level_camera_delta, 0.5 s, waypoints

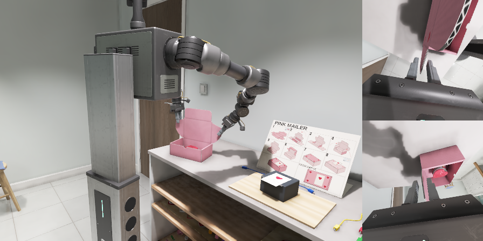R 254 382 1376, -51 80 33, -54 0 -84, 22. L -6 346 1545, 15 98 -10, -54 0 -84, 22. Base. Camera 542, 0 22 98, 100 -2 0

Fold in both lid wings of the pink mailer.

R499502500500500500496 L500499499500500500496 B500500500
